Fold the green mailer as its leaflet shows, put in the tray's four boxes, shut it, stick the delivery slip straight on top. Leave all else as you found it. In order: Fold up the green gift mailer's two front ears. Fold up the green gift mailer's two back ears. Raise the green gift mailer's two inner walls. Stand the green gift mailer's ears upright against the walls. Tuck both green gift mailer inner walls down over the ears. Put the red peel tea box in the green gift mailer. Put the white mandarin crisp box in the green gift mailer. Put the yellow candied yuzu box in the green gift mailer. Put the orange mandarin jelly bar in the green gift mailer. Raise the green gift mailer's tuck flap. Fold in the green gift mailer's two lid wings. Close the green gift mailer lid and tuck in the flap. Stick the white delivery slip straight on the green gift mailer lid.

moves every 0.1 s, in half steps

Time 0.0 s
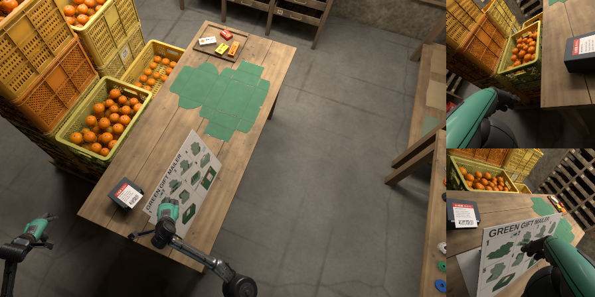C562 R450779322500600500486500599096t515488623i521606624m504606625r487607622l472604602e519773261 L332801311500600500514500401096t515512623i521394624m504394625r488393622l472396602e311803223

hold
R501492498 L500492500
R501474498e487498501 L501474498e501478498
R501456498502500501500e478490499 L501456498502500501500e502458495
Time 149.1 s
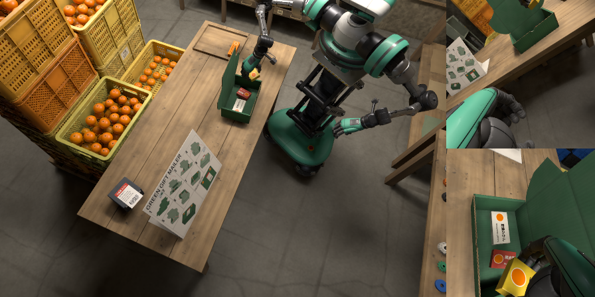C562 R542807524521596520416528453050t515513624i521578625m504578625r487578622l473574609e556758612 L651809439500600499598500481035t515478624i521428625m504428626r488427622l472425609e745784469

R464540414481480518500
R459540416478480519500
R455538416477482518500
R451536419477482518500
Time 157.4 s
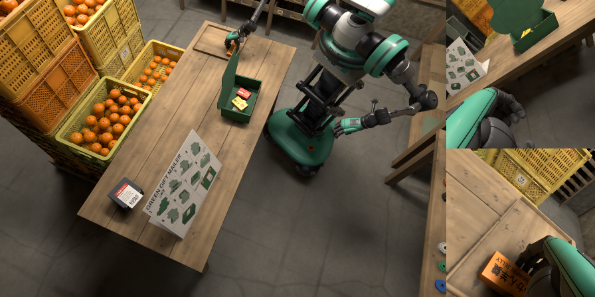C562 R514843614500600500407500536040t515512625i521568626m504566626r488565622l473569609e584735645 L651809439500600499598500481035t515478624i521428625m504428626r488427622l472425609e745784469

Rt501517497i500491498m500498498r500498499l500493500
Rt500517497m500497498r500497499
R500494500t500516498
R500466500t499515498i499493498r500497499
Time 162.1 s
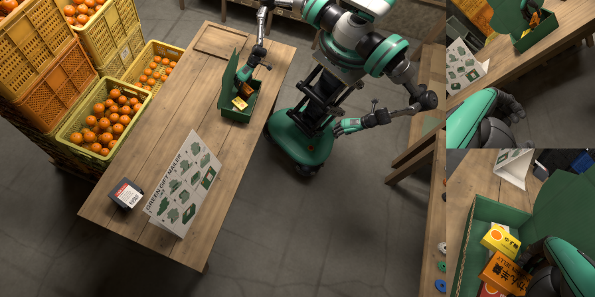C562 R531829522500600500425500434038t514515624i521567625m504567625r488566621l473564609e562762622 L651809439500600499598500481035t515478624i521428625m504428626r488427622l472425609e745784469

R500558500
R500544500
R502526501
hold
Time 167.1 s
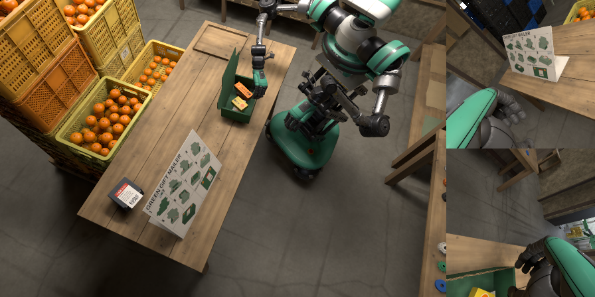C562 R544807497465593484550504414028t515525624i521569625m504569625r487569622l473571609e563764606 L577763424500600500584501554031t515476624i521430625m504430625r488429622l472427609e664765419

B512531438
B513534432
B514537427
B515539422
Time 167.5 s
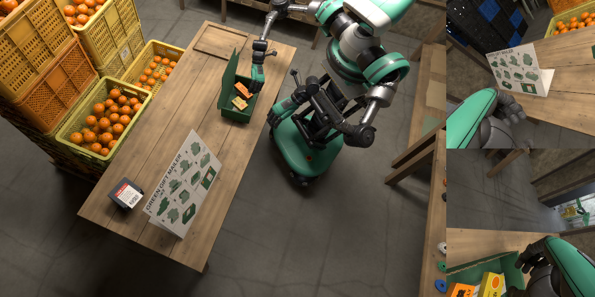C562 R541807507463593491532504405028t515525624i521569625m504569625r487569622l473571609e581764609 L559763429500600500593501536031t515476624i521430625m504430625r488429622l472427609e644765406

B516540419
B517541417
B517542417
B517542418
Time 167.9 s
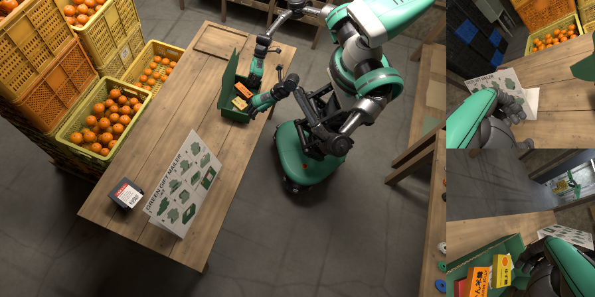C562 R540807519462593500509504400028t515525624i521569625m504569625r487569622l473571609e604764609 L539763439500600500599500513031t515476624i521430625m504430625r488429622l472427609e616765397

B516540420
B515539422
B514537426
B513534432
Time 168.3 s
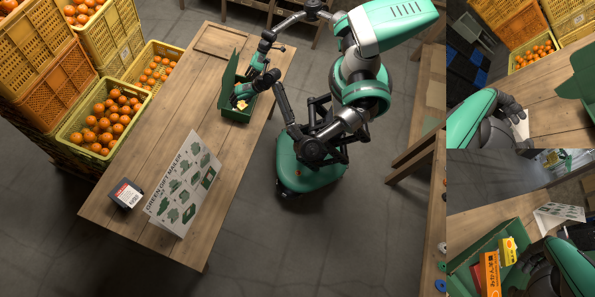C562 R542807530463593509486504401028t515525624i521569625m504569625r487569622l473571609e625764603 L522763452500600500599500490031t515476624i521430625m504430625r488429622l472427609e587765394

B512531438
B510527445
B509524453
B507519463
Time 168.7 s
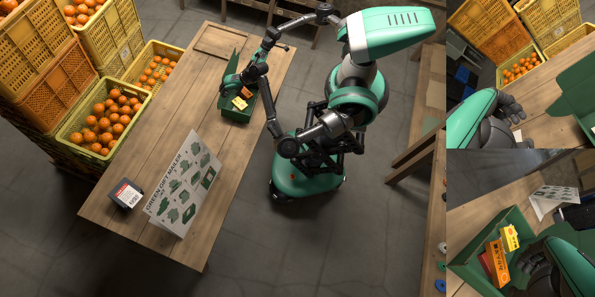C562 R545807538465593515470504405028t515525624i521569625m504569625r487569622l473571609e638764596 L512763465500600500596500473031t515476624i521430625m504430625r488429622l472427609e567765396

B505514472
B503509482
B501505491
hold
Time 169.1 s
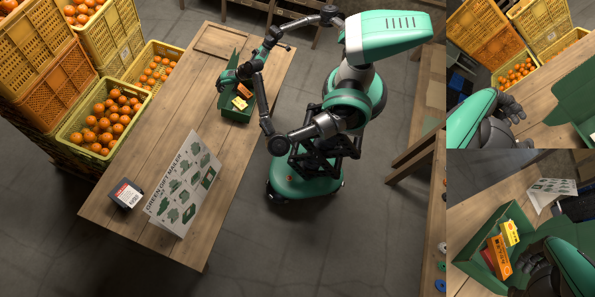C562 R546807540466593517464504407028t515525624i521569625m504569625r487569622l473571609e643764593 L509763469500600500595500468031t515476624i521430625m504430625r488429622l472427609e560765398

hold
hold
hold
hold
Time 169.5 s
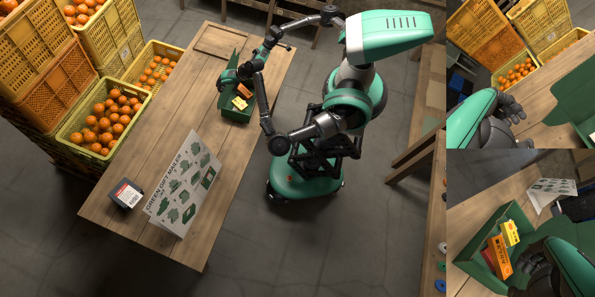C562 R546807540466593517464504407028t515525624i521569625m504569625r487569622l473571609e643764593 L510763470499600500595501468031t515476624i521430625m504430625r488429622l472427609e560765398

R496524494500498500500 L492498536500498500500
R493548486500496500500 L485494572
R490562484500494500500 L484490594500498500500
R491556487500494500500 L488490594
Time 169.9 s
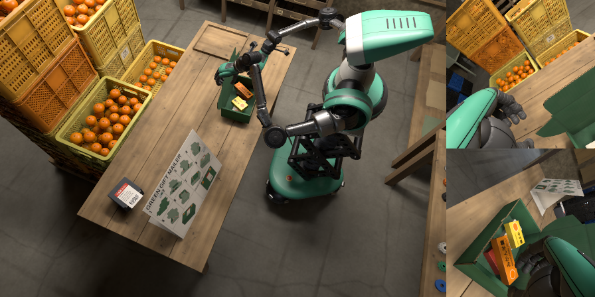C562 R545815538466593516466504406028t515525624i521569625m504569625r487569622l473571609e641767592 L507762481500600500595500469031t515476624i521430625m504430625r488429622l472427609e557763409

R495534491 L496492592
L502496589501498503500
L504506588
L504514583500498500500
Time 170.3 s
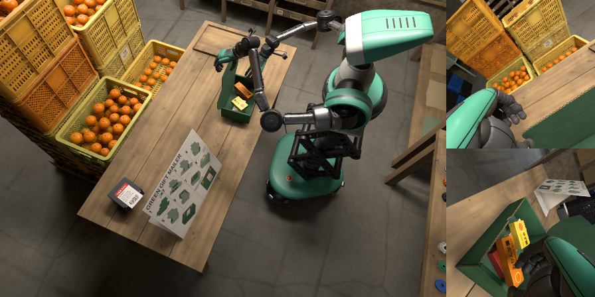C562 R544820537466593516468504405028t515525624i521569625m504569625r487569622l473571609e640769591 L507762501499600500595501470031t515476624i521430625m504430625r488429622l472427609e555760425

L502512554
hold
hold
hold
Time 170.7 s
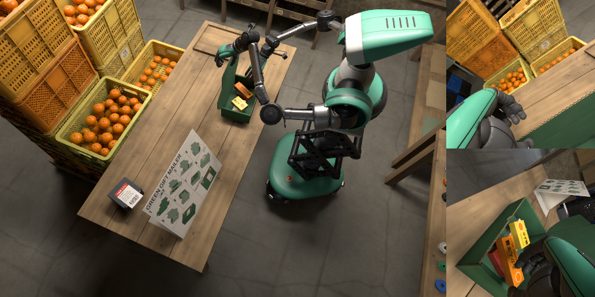C562 R544820537466593516468504405028t515525624i521569625m504569625r487569622l473571609e640769591 L507764508500600500596500471031t515476624i521430625m504430625r488429622l472427609e555759431

hold
hold
R504514511500502500500t500501500i500499500r500499500l500499500 L510510511r500501500l500501500
R507530519t500508499i500496500m500499500r500495500l500495500 L517520516501502503500t500499500i500501500m500501500r500502500
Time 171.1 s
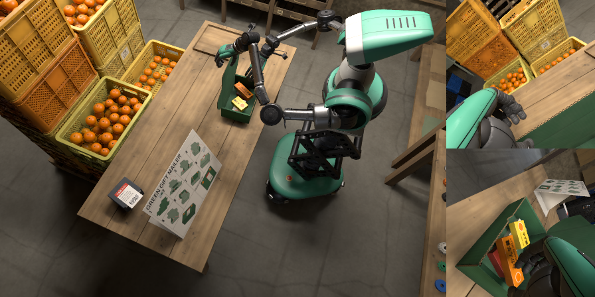C562 R544821538466592516467504406028t515525624i521568625m504569625r487569622l473571609e641769591 L508764508500600500596500471031t515476624i521430625m504430625r488429622l472427609e555759431

R509542515500502500500t500504500i500496500m500496500 L514534513t500497500i500502500l500501500
R505546504t500503500i500495500r500495500l500495500 L505544504t500499500m500502500r500502500l500502500
R500538500t500502500i500495500m500496500r500495500l500495500 L500548500m500501500r500504500l500504500e505520485
R498524499t500503500i500495500m500496500r500495500l500494500 L498544499t500491498i500505499m500503499r500506500l500507500
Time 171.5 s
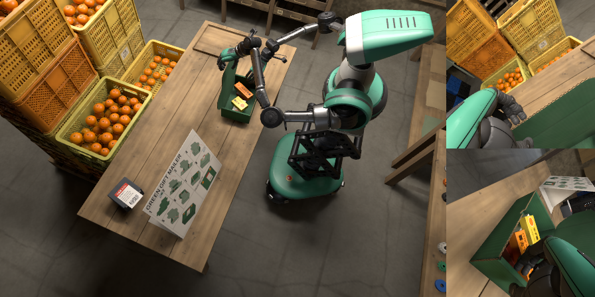C562 R545830539466593516466504406018t515530624i521563625m504565625r487563622l473565609e642772590 L509773510499600500595502470028t516475624i521432625m504432625r488432622l472430609e556764429

R500510500i500495500m500496500r500495500l500494500 L500536500t499499500i500502500m500502500r500502500l500502500
Rt500503500i500495500m500496500r500495500l500494500 L503530499t499498501i500504500m500505500r500506500l500505500
Rt499503500i500495500m500496500r500495500l500494500 L503516499t500500501i500503500r500505500l500505500
Rt499503500i500495500m500496500r500494500l500494500 L500506500t500497500i500504500m500505500r500506500
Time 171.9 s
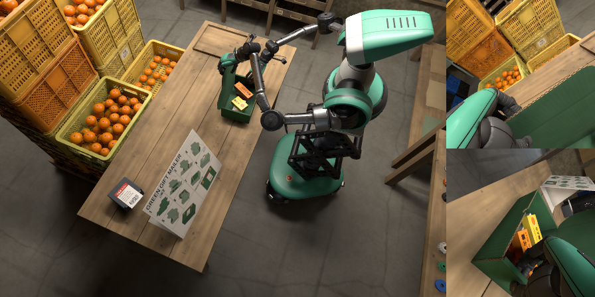C562 R545831539466593516466504406010t515534624i521557626m504560625r487557622l472557610e642772590 L509779510499600500595501470020t515471624i521437625m504436625r488439622l472436609e557767427

Rt500499500i500499499m500496500r500499500 Lt500495500i500504500m500505500r500506500l500506500
R500500500i500500499m500496500 Li500504500m500505500r500506500l500505500
Rm500496500 Lt500496500i500504500m500505500r500506500l500506500
Ri500501500m500498500 Lt500495500i500504500m500505500r500505499l500506500
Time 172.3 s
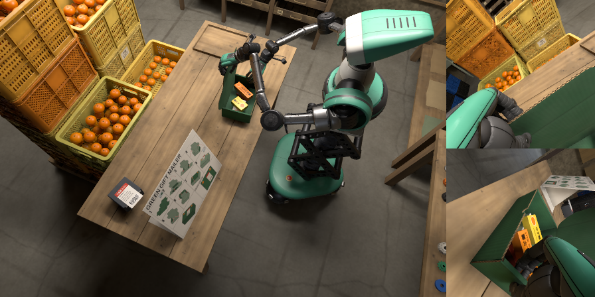C562 R545831540466592517466504406009t515532624i521556625m504555625r487556622l473553610e642772590 L509779510499600500595501470009t515466624i521441625m504442625r488445622l472443609e557767428

R500502500t501514496i500494498m500498498r500497499 Lt500495500i500504500m500505500
R500506500t503527490i499488495m500495497r501496498 Lt500495500i500505500m500505500
Rt504534484i499484493m501492495r501495498 Lt500499500i500505500m500504500
Rr501495498 L500500500501500503500t500497499m500501499l500501500
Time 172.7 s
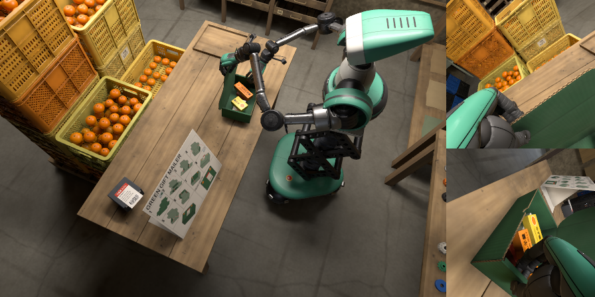C562 R545831540465592517466504406004t515535624i521554624m504555624r488555622l473553610e642773590 L509779510499600500595502470001t515463625i521447626m504447626r488448622l472447609e557767428

Ri499485493m501491496 L503500499504500515500t502483494i499506497m500504498r500502499l500502500
L505500498509500528500t504471487i499512494m500506496r500503499
L508500497510500535500t505466482i499515492m501509495r500504498l501502499
Rt504531485 L508500497510500535500m501509495r501505498l502504499
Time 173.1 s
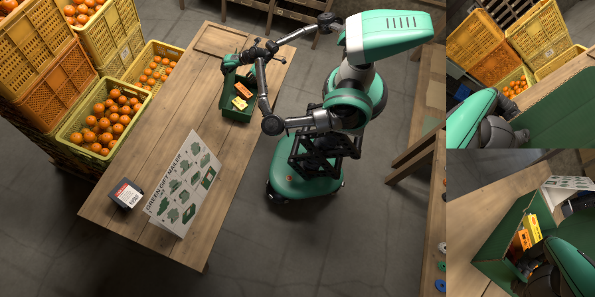C562 R545831540465592517466504406004t515536623i522554624m505555625r488555622l473553610e642773590 L510779510482598506593519470000t515460624i522448625m504448625r487448622l472447610e558771422

L508502497510500535500t504467483i498516492
L508502497512500536500m500509495
L510504498512498536500l501506498
L511504496513498534500e512518468
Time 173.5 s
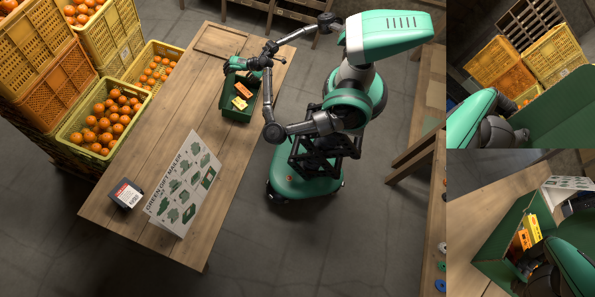C562 R545831540465592517467504406004t515536623i522554624m505555625r488555622l473553610e642773590 L511779509457589513585545472000t515460624i521448625m505448625r488448622l472446611e561776415

L511506496513498534500e511518470
L511506496512498536500l503507497e514522473
L511508496512498536500e516524479
L510508498514496537500e519524482
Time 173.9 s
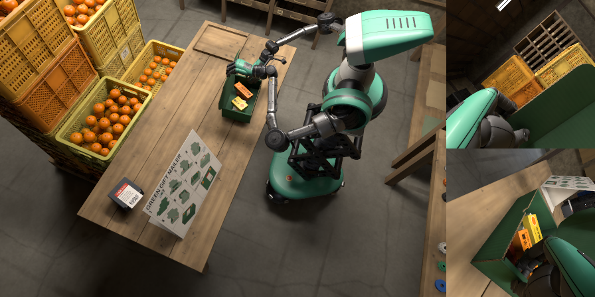C562 R545831540465592517467504406004t515536623i522554624m505555625r488555622l473553610e642773590 L512780509437574521570567475000t515460624i521448625m505448625r488448622l472445610e564780408

L511510496514496537500e519524487
L511510496514496537500e518524489
L511512496514498537500e517524492
L511514496514498537500e517524497
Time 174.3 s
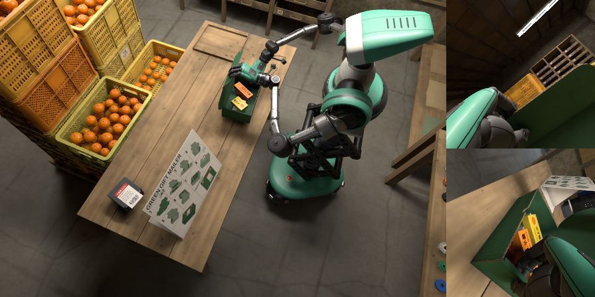C562 R545831540465592517467504406004t515536623i522554624m505555625r488555622l473553610e642773590 L514781508420554526551584482000t515461624i521448625m505448625r488448622l472445610e567784405

L512518497514496537500i499515493m500508496e517524501
L512524497514496537500e516524507
L503534499514498537500e514522513
L488546501515498535500
